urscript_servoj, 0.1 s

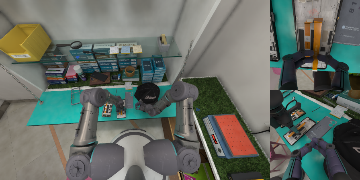R joints 114 12 22 125 158 -42 -125, 327 -33 849, 51 57 -65, 74 -67 -1, 0, tips 0 -4 95, 8 -1 96, -8 -1 96. L joints 108 -2 20 96 125 23 -28, 320 89 767, 0 0 -100, 2 -100 0, 5, tips 0 9 83, 8 -7 84, -8 -7 84. Torso joints 304. Camera 48 -4 1528, 52 -3 -86, -6 -100 0
servoj([1.9978, 0.2148, 0.3866, 2.1857, 2.7506, -0.7257, -2.1860]) # right
rq_move(255) # right
set_thumb([0.000, -0.004, 0.095]) # right
set_index([0.008, -0.001, 0.096]) # right
set_middle([-0.008, -0.001, 0.096]) # right
servoj([1.8907, -0.0380, 0.3511, 1.6755, 2.1874, 0.3943, -0.4861]) # left
rq_move(239) # left
set_thumb([0.000, 0.009, 0.083]) # left
set_index([0.008, -0.007, 0.084]) # left
set_middle([-0.008, -0.007, 0.084]) # left
set_torso([0.304])

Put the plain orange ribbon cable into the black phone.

set_thumb([0.000, -0.002, 0.093]) # right
set_index([0.008, -0.002, 0.096]) # right
set_middle([-0.008, -0.002, 0.095]) # right
servoj([1.9064, 0.0712, 0.3311, 1.7074, 2.1378, 0.3989, -0.5748]) # left
rq_move(243) # left
set_index([0.008, -0.008, 0.084]) # left
set_middle([-0.008, -0.006, 0.084]) # left
